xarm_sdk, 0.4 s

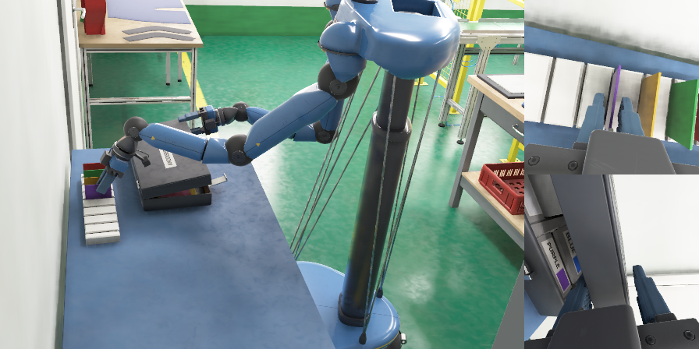R 602 -140 101, 89 40 -21, 19 9 98, 52. L 759 281 67, 45 20 -87, 39 -92 -1, 20. Base. Camera 138 1868 1102, 7 -86 -50, -99 -12 8
right.set_servo_cartesian([601.6, -140.4, 100.9, 102.2, 0.2, 114.1])
right.set_gripper_position(469)
left.set_servo_cartesian([759.1, 280.7, 66.8, -179.5, -29.7, 22.7])
left.set_gripper_position(184)
base.move(0.0, 0.0, 0.0)

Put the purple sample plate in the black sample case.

right.set_servo_cartesian([601.9, -140.1, 101.2, 102.1, 0.2, 114.1])
right.set_gripper_position(467)
left.set_servo_cartesian([763.3, 281.7, 58.3, -179.6, -29.8, 22.7])
base.move(-0.1, 0.0, 0.0)
